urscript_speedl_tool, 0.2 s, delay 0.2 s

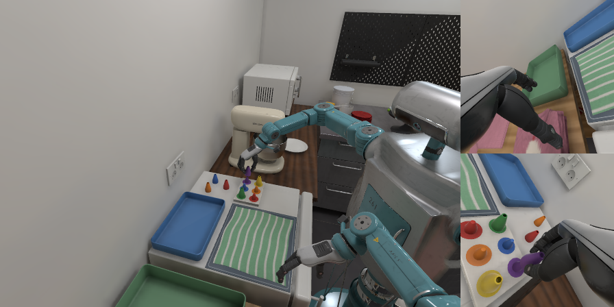R 102 687 990, 0 100 0, -98 0 -22, 20, tips 15 28 125, 21 64 126, 4 62 125. L 206 625 404, -17 99 -2, 98 17 12, 96, tips 15 12 123, 21 -106 124, 4 -106 125. Base. Camera 776, 1 51 86, 100 -2 0

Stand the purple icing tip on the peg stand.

speedl(in_tool([0.000, 0.002, 0.082, -0.01, 0.02, 0.02]), a=5) # right
rq_move(241) # right
set_thumb([0.000, 0.000, 0.000]) # right
set_index([0.000, 0.000, 0.000]) # right
set_middle([0.000, 0.000, 0.000]) # right
speedl(in_tool([0.000, 0.000, 0.000, 0.00, 0.00, 0.00]), a=5) # left
rq_move(0) # left
set_thumb([0.000, 0.000, 0.000]) # left
set_index([0.000, 0.000, 0.000]) # left
set_middle([0.000, 0.000, 0.000]) # left
set_base([0.000, 0.000, 0.00])
